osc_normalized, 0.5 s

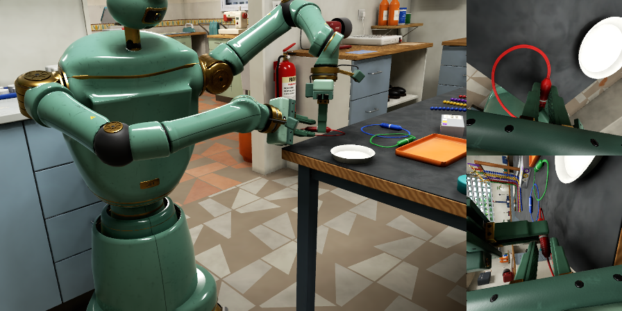R 475 339 896, 1 94 -33, 31 -32 -90, 21. L 492 366 896, 13 -14 -98, 69 -70 19, 14. Camera 1246 -339 1187, -82 47 -33, 51 86 -4

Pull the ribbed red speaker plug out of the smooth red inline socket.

[-0.016, -0.020, -0.002, 0.000, 0.000, 0.000, 1.00, 0.000, 0.000, 0.000, 0.000, 0.000, 0.000, 0.99]
